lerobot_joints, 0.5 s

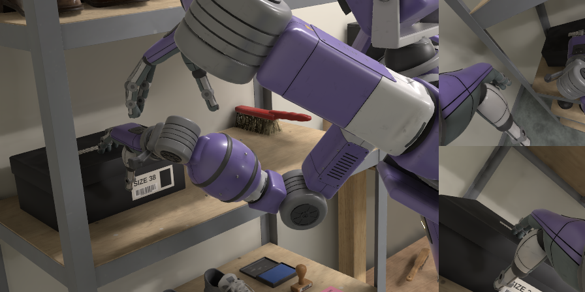R joints 50 13 -17 108 140 86 -133, 593 -294 100, 43 -43 -80, 57 -56 60, 88, tips 15 -5 125, 21 98 126, 4 98 126, -13 99 122. L joints 145 21 -85 111 -92 95 -90, 419 -25 291, 0 0 -100, -100 0 0, 96, tips 15 12 123, 21 -106 124, 4 -106 125, -13 -107 122. Torso joints 465. Camera 266 934 537, 9 -95 -31, -100 -7 -7
{"right_j1.pos": 50.1, "right_j2.pos": 13.5, "right_j3.pos": -16.6, "right_j4.pos": 108.2, "right_j5.pos": 140.0, "right_j6.pos": 86.2, "right_j7.pos": -133.4, "right_grip.pos": 92, "right_thumb_x.pos": 14.6, "right_thumb_y.pos": -5.0, "right_thumb_z.pos": 124.8, "right_index_x.pos": 20.9, "right_index_y.pos": 97.7, "right_index_z.pos": 125.6, "right_middle_x.pos": 4.3, "right_middle_y.pos": 98.3, "right_middle_z.pos": 126.2, "right_ring_x.pos": -12.6, "right_ring_y.pos": 98.8, "right_ring_z.pos": 121.7, "left_j1.pos": 144.9, "left_j2.pos": 20.9, "left_j3.pos": -84.9, "left_j4.pos": 111.1, "left_j5.pos": -92.2, "left_j6.pos": 94.8, "left_j7.pos": -90.0, "left_grip.pos": 100, "left_thumb_x.pos": 15.0, "left_thumb_y.pos": 12.0, "left_thumb_z.pos": 123.1, "left_index_x.pos": 21.1, "left_index_y.pos": -105.6, "left_index_z.pos": 124.2, "left_middle_x.pos": 4.0, "left_middle_y.pos": -106.2, "left_middle_z.pos": 125.3, "left_ring_x.pos": -12.6, "left_ring_y.pos": -106.9, "left_ring_z.pos": 121.5, "t1.pos": 464.6}

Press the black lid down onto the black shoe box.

{"right_j1.pos": 45.4, "right_j2.pos": 15.1, "right_j3.pos": -22.9, "right_j4.pos": 122.3, "right_j5.pos": 128.5, "right_j6.pos": 90.0, "right_j7.pos": -134.9, "right_grip.pos": 100, "right_thumb_x.pos": 14.7, "right_thumb_y.pos": -12.6, "right_thumb_z.pos": 123.0, "right_index_x.pos": 20.5, "right_index_y.pos": 105.4, "right_index_z.pos": 123.9, "right_middle_x.pos": 3.7, "right_middle_y.pos": 106.2, "right_middle_z.pos": 125.6, "right_ring_x.pos": -12.7, "right_ring_y.pos": 107.3, "right_ring_z.pos": 121.6, "left_j1.pos": 144.9, "left_j2.pos": 20.9, "left_j3.pos": -84.9, "left_j4.pos": 111.0, "left_j5.pos": -92.2, "left_j6.pos": 94.8, "left_j7.pos": -90.0, "left_grip.pos": 100, "left_thumb_x.pos": 15.0, "left_thumb_y.pos": 12.0, "left_thumb_z.pos": 123.1, "left_index_x.pos": 21.1, "left_index_y.pos": -105.6, "left_index_z.pos": 124.2, "left_middle_x.pos": 4.0, "left_middle_y.pos": -106.2, "left_middle_z.pos": 125.3, "left_ring_x.pos": -12.6, "left_ring_y.pos": -106.9, "left_ring_z.pos": 121.5, "t1.pos": 464.7}
